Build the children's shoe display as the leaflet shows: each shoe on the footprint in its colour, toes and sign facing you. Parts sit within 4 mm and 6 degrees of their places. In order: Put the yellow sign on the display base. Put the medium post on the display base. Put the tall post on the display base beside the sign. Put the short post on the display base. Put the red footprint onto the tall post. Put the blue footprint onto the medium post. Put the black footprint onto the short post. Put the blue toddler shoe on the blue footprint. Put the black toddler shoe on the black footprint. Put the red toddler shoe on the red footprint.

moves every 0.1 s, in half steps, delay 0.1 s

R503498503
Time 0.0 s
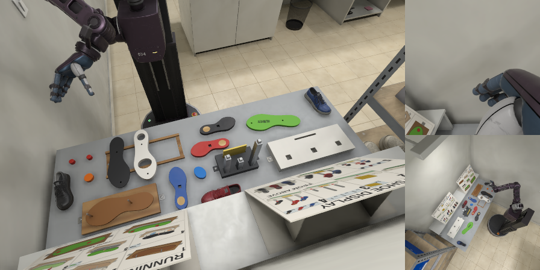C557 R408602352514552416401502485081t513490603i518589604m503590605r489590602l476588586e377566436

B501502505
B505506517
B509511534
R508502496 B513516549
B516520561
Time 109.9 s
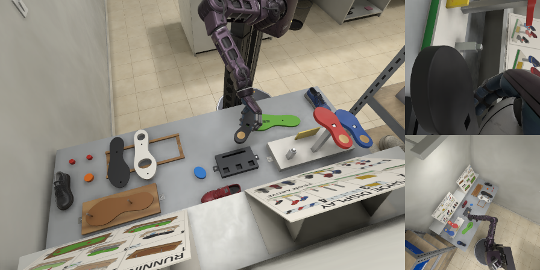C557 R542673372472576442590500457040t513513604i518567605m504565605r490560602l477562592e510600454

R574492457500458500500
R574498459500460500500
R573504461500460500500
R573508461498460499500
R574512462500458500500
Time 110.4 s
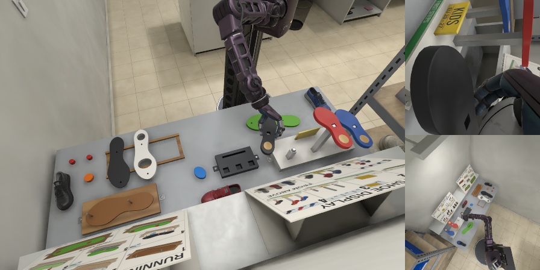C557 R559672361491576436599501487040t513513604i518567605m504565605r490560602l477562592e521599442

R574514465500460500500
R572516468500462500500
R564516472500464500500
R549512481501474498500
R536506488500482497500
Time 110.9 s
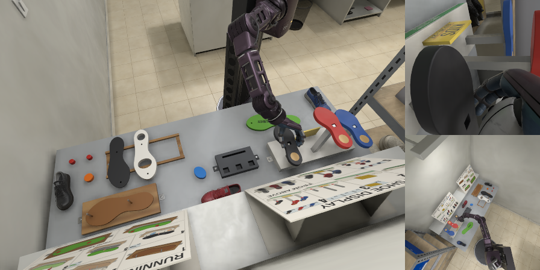C557 R578677352513577437598501521040t513513604i518567605m504565605r490560602l477562592e533609429

R519500495
R507498501
hold
hold
hold
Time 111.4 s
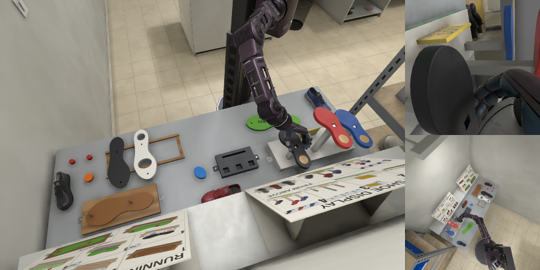C557 R582678350519577439596499529040t513513604i518567605m504565605r490560602l477562592e537613426

hold
hold
R499496504
hold
hold
R500498503
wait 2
R500500503499500502500
R502506504499502502500
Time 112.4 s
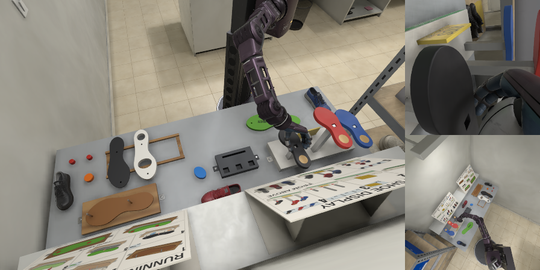C557 R582677351519576438596499529040t513513604i518567605m504565605r490560602l477562592e537613426

R502510504
R503510503499502502500
R503510503
R502510504
R500510503
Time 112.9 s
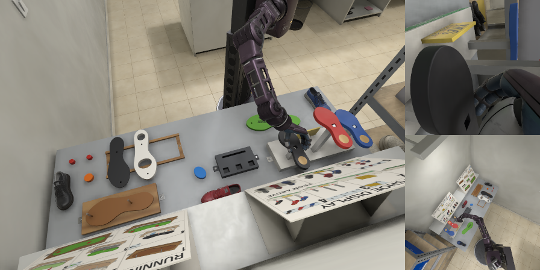C557 R583680351517576438596501528040t513513604i518567605m504565605r490560602l477562592e537614426

R500510503
R500510503
R500508503
R500506503
R500504503
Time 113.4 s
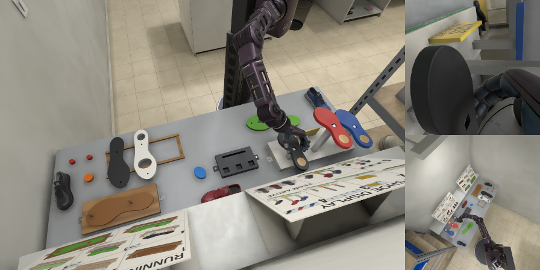C557 R582683351517576437596501528040t513513604i518567605m504565605r490560602l477562592e537616425

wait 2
Rt500509499i499495500m500496500
Rt500503500i500498500m500499500
Rt500499500i500501500m500501500r500501500l500501500
Rt500497500i500503500m500503500r500504500l500504500
Rt500495500i500505500m500505500r500506500l500506500
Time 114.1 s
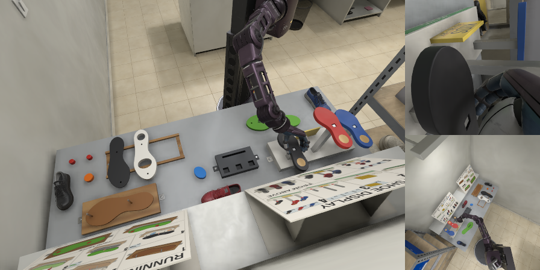C557 R582683351517576438596501528043t513512605i518568605m503566605r490560602l477562592e537616425

Rt500488500i500511500m500511500r500513501l500515499
Rt500491500i500507500m500509500r500514500
hold
Rt500499500
Ri500499500
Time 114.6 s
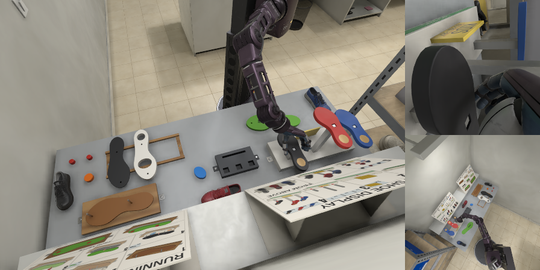C557 R582684351517576438596501528063t513502605i518577605m503576606r490575602l477578591e537616425

hold
hold
R500482510
R497464516i500499500r500499500
R493450525t500505500i500496500m500499499
R485444531t500499500i500499500m500500499
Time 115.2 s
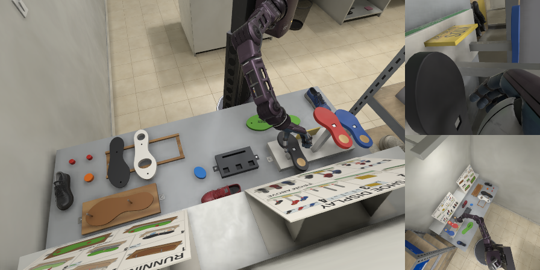C557 R582678353517576437596501528061t513502605i518575605m503577605r490576602l477578591e534611428

R471438546t500504500i500498500m500498500e474434538
R458434559504500501500t500499499i500502500m500500501e471426549
R449436569516500505500
R447440573528498507500t500499500
R448450577535496510500
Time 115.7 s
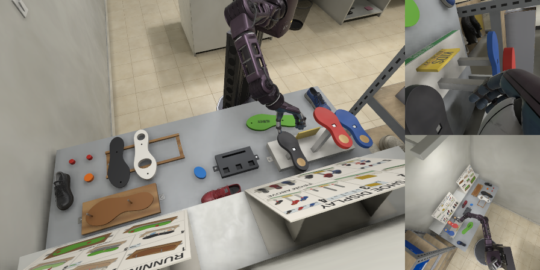C557 R573664366516580442596501528060t513503604i518576605m503576606r490576602l477578591e529597437

R449458579537494512500
R451472584538494513500
R453486588538494513500
R458502584536496513500
R466512578532496511500
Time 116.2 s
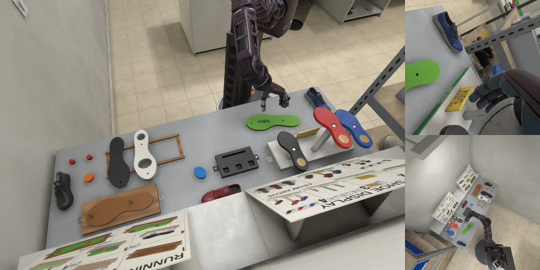C557 R560657386510595469595500532060t513503605i518576605m503576606r490576602l477578591e531583446

R478516559524496509500
R489514540518498507500
R496508520
hold
hold
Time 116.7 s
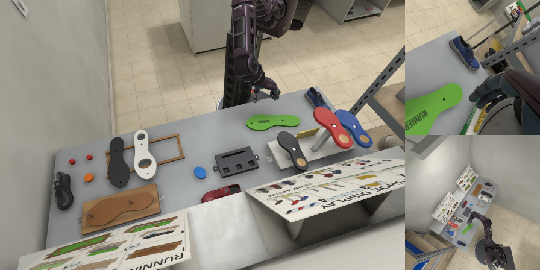C557 R555661398505599484594500533060t513503605i518576605m503576606r490576602l477578591e533580449

hold
hold
hold
R503500500
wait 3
B502502500
B508506500
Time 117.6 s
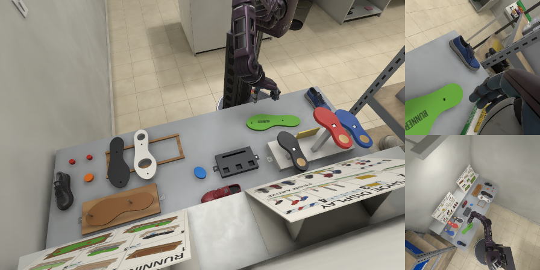C557 R555661397505599484594500533060t513503605i518576605m503576606r490576602l477578591e533580448

B517513500
B526520501
R510500500 B534527501
B541532501
B547536501
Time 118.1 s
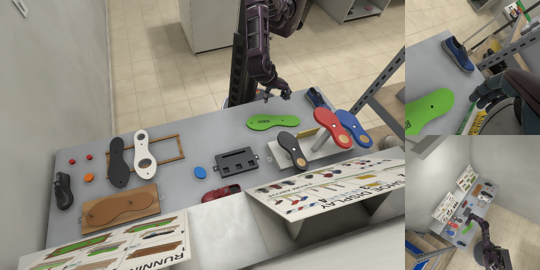C557 R568661397505599484594500533060t513503605i518576605m503576606r490576602l477578591e546580448

B551539501
B553540501
B553541501
B552540501
B549538501
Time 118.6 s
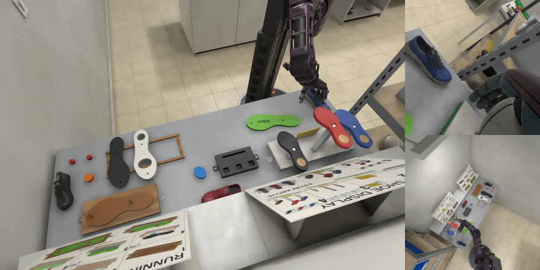C557 R607661396505599485594500534060t513503605i518576605m503576606r490576602l477578591e588580446

B545535501
B539531501
B532524501
B524519500
B515512500
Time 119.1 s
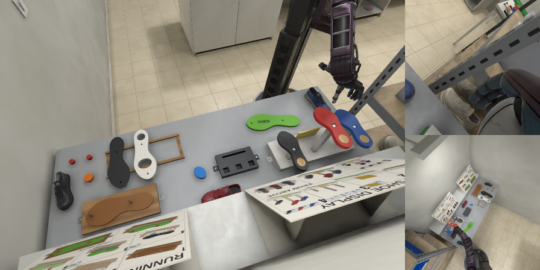C557 R633661395505599485594501534060t513503605i518576605m503576606r490576602l477578591e610580445

hold
hold
hold
hold
hold
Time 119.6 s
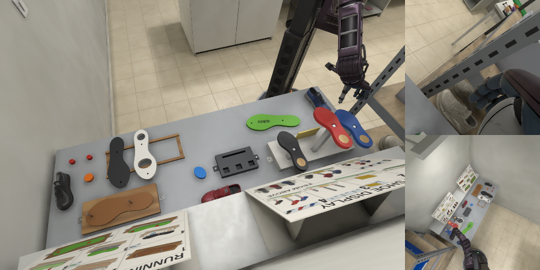C557 R637661395505599485594500534060t513503605i518576605m503576606r490576602l477578591e614580445

hold
hold
hold
R498510519506500502500
R494522539513498506500
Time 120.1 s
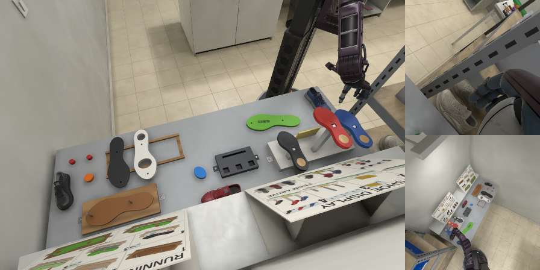C557 R637661395505599485594500534060t513503605i518576605m503576606r490576602l477578591e614580445

R489540561524496509500
R488556575531496512500
R492570583537496515500
R496578584539496516500
R500578580537494515500
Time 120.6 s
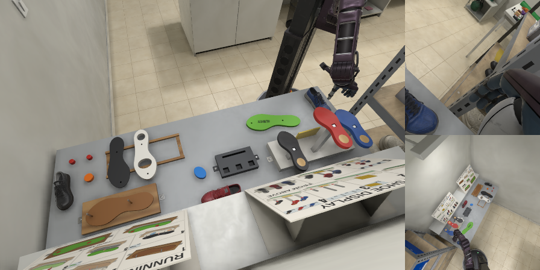C557 R634674412496600509593500537060t513503605i518576605m503576606r490576602l477578591e617583440

R503574572533494514500
R504558555525496510500
R504538537518498507500
R502518520
R501506508
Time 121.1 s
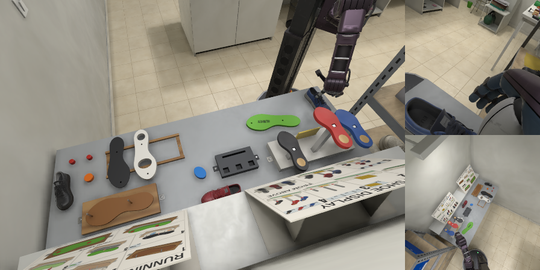C557 R634688426487595530592500540060t513503605i518576605m503576606r490576602l477578591e619590433

hold
hold
hold
R502516501502500501500
R500534503
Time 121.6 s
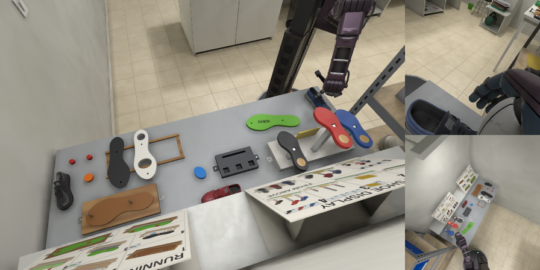C557 R634689427487594531592500540060t513503605i518576605m503576606r490576602l477578591e619591433

R499548504
R499550507
R499544507
R501532506
R500518503
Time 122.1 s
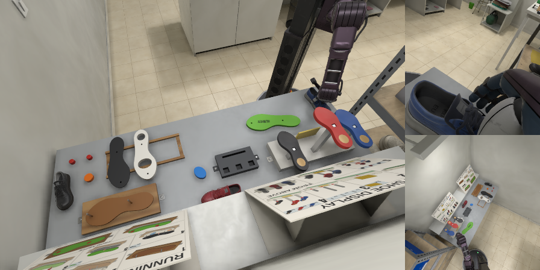C557 R634700428486594532592500540060t513503605i518576605m503576606r490576602l477578591e617599429

hold
R502500501
Rt500505500i500494500m500495499r500495500l500496501
hold
Rm500495500r500495500l500494501
Rt500504500i500495500m500495500r500495500l500495500
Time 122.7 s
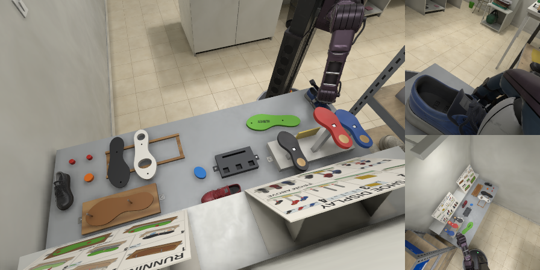C557 R634702428486594532592500540053t513506605i518572605m503573605r490573602l477575592e616601428

Rt500504500i500495500m500495500r500495500l500495500
Rt500504500i500495500m500495500r500495500l500496500
Rt500504500i500495500m500495500r500495500l500495500
Rt500504500i500495500m500495500r500495500l500495500
Rt499500500i500495500m500495500r499500500l500495500
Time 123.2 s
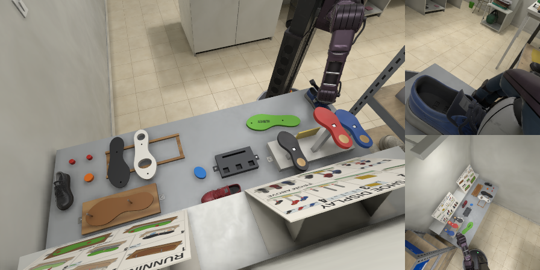C557 R634702428486594532592500540040t513512605i518564605m503565605r490566602l477567592e616601428

Rt500499500i500495500m500495500r500501500l500501500
Ri500495500m500500501
Ri500495500m500501500
Rt500503500i500499500m500499500
Rt500508499i500498499m500497499r500499500
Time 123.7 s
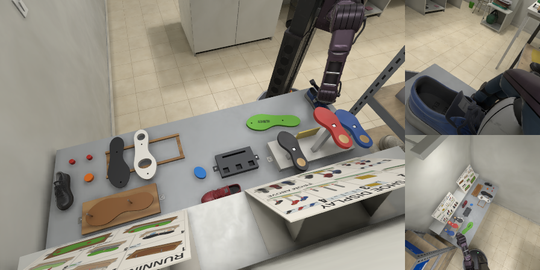C557 R634702428486594532592500540038t513510605i518558606m503563606r490566602l477567592e616601428

Rt500507499i500499499
Ri500497499
Rm500496499
Rt500506500i500496500r500499500
hold
Rt500507499
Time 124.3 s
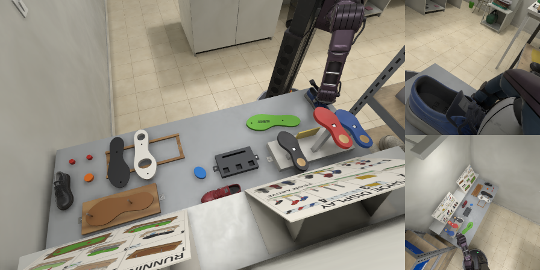C557 R634702428486594532592500540035t513512604i518558605m503562605r490565602l477567592e616601428

R502490501i500497499r500499500
R502472501
R503450497499502502500t500508499i500495498m500496499
R502434488499506502500i500495499r500499500
R501436483497514500500t500509499i500494499
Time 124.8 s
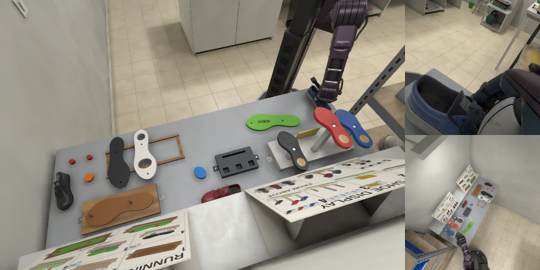C557 R634697428486594532592500540034t513513604i518558605m503560605r490564602l477567592e618597430

R501450483497526500500r500499500e504464521
R500462484497536500500e498472522
R501466486497540500500t501509499r500499500
R501468486496540499500
R501470486496540499500
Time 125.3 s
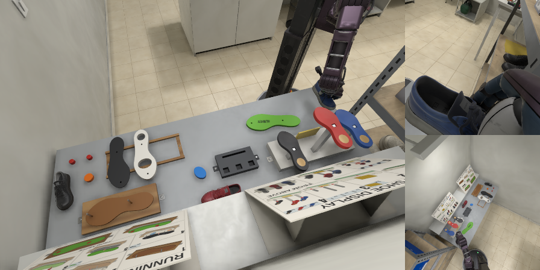C557 R634685424493595532598501518032t512513604i518557605m503560605r490563602l477567592e618587436

R501470486496540499500
R501470486496540499500
R503470484496538499500
R503470484496540499500
R504470483496540499500
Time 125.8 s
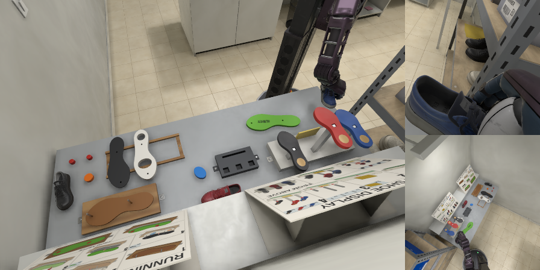C557 R635677419506596528598500480032t513514604i518557605m503559605r490563602l477567592e615580445

R504470485497540497500
R504470483497538497500
R504472483495538496500
R504472483495540496500
R504472483497540497500
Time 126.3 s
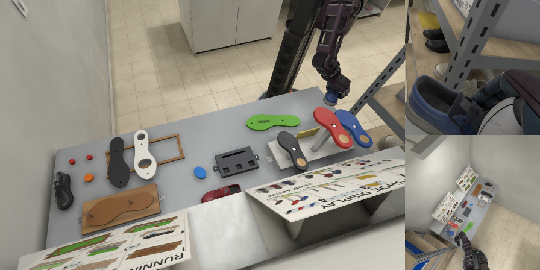C557 R635670414517596521585497448031t513514604i518557605m503559605r490563602l477567592e614574453

R505472481497538497500
R506474479497540497500
R508474481498540496500t502509499i499494499m500496499r500499500e484490533
R506476479498540496500e455502546
R506476479498538496500e436516554
